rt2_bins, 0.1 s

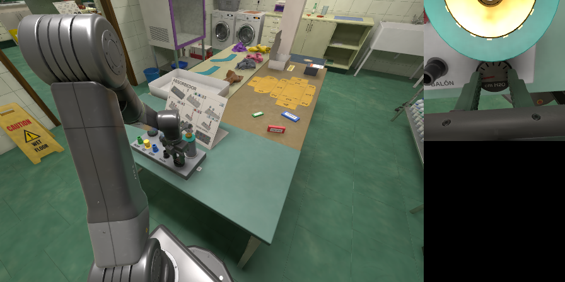R 304 -358 85, 0 0 -100, -99 -12 0, 35. Base. Head -52 45. Camera -121 -64 696, 43 -56 -71, -79 -62 0

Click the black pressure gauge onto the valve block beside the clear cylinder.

0 128 128 132 128 128 128 175 128 128 128 128 128
